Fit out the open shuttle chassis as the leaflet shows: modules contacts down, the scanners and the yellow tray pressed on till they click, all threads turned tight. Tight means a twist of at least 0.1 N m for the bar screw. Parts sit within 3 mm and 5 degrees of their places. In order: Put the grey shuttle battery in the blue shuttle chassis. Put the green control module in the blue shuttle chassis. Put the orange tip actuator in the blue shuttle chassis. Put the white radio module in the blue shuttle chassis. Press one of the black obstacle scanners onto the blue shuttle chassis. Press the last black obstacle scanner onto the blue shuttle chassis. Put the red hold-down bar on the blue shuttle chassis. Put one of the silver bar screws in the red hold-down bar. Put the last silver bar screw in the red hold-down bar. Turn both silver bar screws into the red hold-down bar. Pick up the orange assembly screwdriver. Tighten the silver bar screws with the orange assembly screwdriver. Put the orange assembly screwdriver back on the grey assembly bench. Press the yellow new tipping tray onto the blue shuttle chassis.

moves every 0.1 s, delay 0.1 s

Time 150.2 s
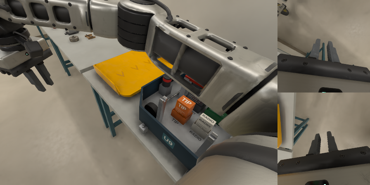C544 R429566325500600500468500405019e503521321 L380566298500600500409500541021e383509229 E468545

R501500500 B500500437
R501500500 B500500433
B500500429
L501500501 B500500426
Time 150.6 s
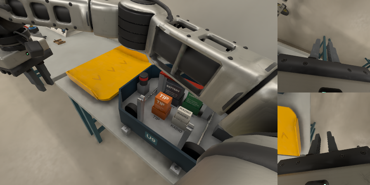C544 R429566325500600500468500405019e504521321 L380566298500600500409500541021e383509230 E468545

B500500423
B500500421
B500500419
B500500418
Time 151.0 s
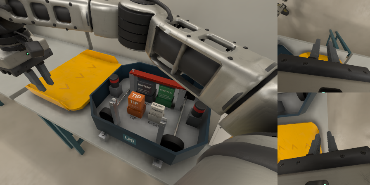C544 R429566325500600500468500405019e504521321 L380566299500600500409500541021e383509231 E468545

B500500417
B500500417
B500500418
B500500420
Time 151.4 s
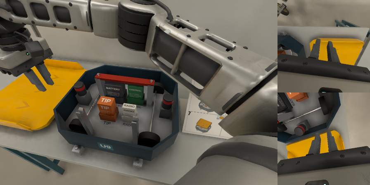C544 R429566325500600500468500405019e504521321 L380566299500600500409500541021e383509231 E468545

B500500422
B500500424
B500500426
B500500430
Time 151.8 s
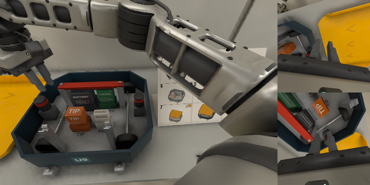C544 R429566325500600500468500405019e503521321 L380566299500600500409500541021e383509230 E468545

B500500434
R500500500 B500500438
L499500499 B500500443
B500500448
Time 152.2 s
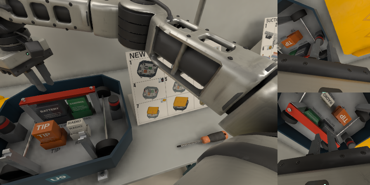C544 R429566325500600500468500405019e503521321 L380566299500600500409500541021e383509229 E468545

B500500454
B500500460
B500500466
R499500499 B500500472
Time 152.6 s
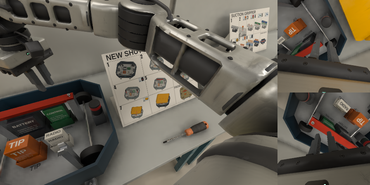C544 R429566325500600500468500405019e502521321 L380566298500600500409500541021e383509228 E468545

L500500499 B500500479
B500500485
L499500499 B500500492
hold
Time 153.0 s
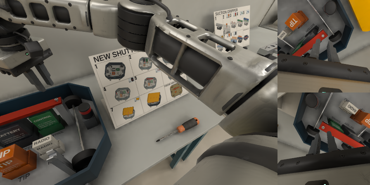C544 R429566325500600500468500405019e500521321 L380566298500600500409500541021e383509226 E468545

hold
E502500
E517500
E545500
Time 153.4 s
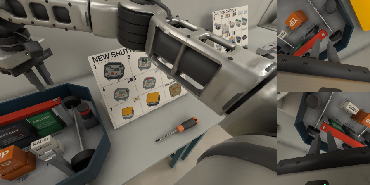C544 R430566325500600500467500406019e501521321 L380566299500600500409500541021e382509227 E468545

E578500
E608500
E626500
E630500
